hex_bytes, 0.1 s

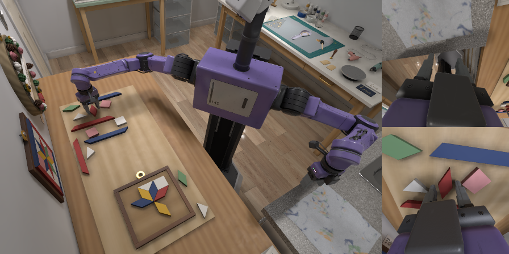R -456 900 836, 0 100 0, 67 0 74, 47. L 507 747 373, 0 100 0, -98 0 -18, 55. Base. Camera 934, 6 77 63, 100 -7 0

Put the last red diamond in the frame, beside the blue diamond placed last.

8008008008008008007FC80080080080080080069C800800800
